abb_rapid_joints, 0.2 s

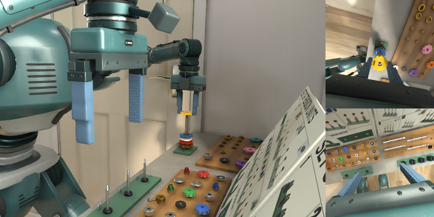R joints 89 43 -62 115 -78 115 -105, 379 -174 235, 0 0 -100, 0 -100 0, 110. L joints 85 97 -76 129 97 -97 -58, 291 394 143, -1 -1 -100, 100 -1 -1, 42. Torso joints 322. Base. Camera 589 -485 326, -40 90 -19, 91 41 2
T_ROB_R: MoveAbsJ [89.0,43.3,-61.8,115.4,-78.1,115.0,-105.5], vmax, fine, tool0;
T_ROB_R: g_MoveTo 110.0;
T_ROB_L: MoveAbsJ [85.5,97.0,-76.2,129.1,96.9,-97.2,-57.7], vmax, fine, tool0;
T_ROB_L: g_MoveTo 41.7;
Set_torso [322.1];
Set_base [0.0,0.0,0.0];

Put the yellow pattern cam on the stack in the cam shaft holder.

T_ROB_L: MoveAbsJ [84.9,97.1,-76.7,129.3,96.3,-96.2,-57.7], vmax, fine, tool0;
T_ROB_L: g_MoveTo 30.2;
Set_base [-0.2,0.0,0.0];
